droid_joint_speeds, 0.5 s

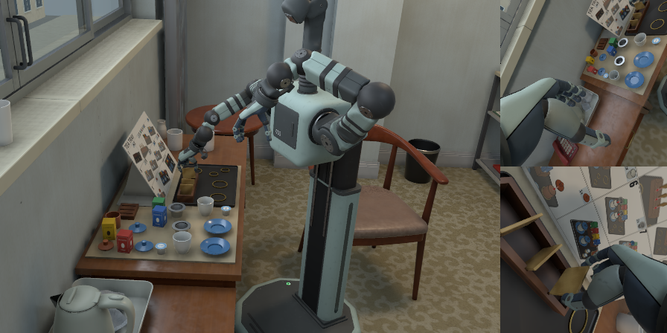R joints 111 118 39 109 31 39 -91, 246 -558 712, -24 -16 -96, 86 -49 -13, 34, tips 12 8 104, 13 71 105, 6 38 52, -9 36 47. L joints 157 53 73 126 67 -42 -51, 333 157 1142, -12 13 -98, -64 75 18, 70, tips 13 2 105, 17 -81 105, 3 -81 105, -11 -81 102. Torso joints 697. Base. Camera 1013 1326 1678, -45 -79 -42, -88 48 4

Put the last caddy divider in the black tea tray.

[0.03, -0.03, -0.07, -0.03, -0.05, 0.00, 0.00, 0.76, 0.000, 0.000, 0.000, 0.000, 0.000, 0.000, 0.000, 0.000, 0.000, 0.000, 0.000, 0.000, 0.00, 0.00, 0.00, 0.00, 0.00, 0.00, 0.00, 0.12, 0.000, 0.000, 0.000, 0.000, 0.000, 0.000, 0.000, 0.000, 0.000, 0.000, 0.000, 0.000, 0.000, 0.000, 0.000, 0.000]
